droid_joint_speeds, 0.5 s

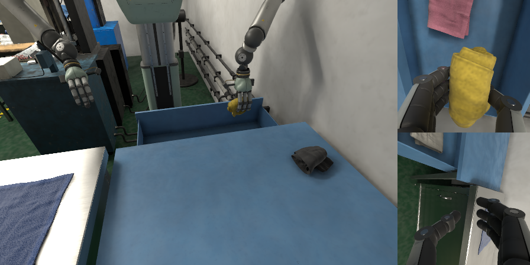R joints 31 91 -88 135 17 -27 65, 423 -303 983, 72 26 -64, 61 21 77, 27, tips 0 -14 145, 23 31 147, 0 31 147, -23 31 147. L joints 59 71 -94 113 -53 -27 123, 403 358 861, 15 0 -99, -99 1 -15, 26, tips 0 27 144, 23 -16 147, 0 -17 147, -23 -16 147. Torso joints 861. Base. Camera 1197 2 1378, -77 14 -62, 19 98 -2

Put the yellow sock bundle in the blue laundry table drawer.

[0.00, 0.00, 0.00, 0.00, 0.00, 0.00, 0.00, 0.78, 0.000, 0.000, 0.000, 0.000, 0.000, 0.000, 0.000, 0.000, 0.000, 0.000, 0.000, 0.000, -0.13, -0.14, -0.10, -0.24, 0.04, 0.10, -0.06, 0.81, 0.000, 0.000, 0.000, 0.000, 0.000, 0.000, 0.000, 0.000, 0.000, 0.000, 0.000, 0.000, 0.000, 0.000, 0.000, 0.000]
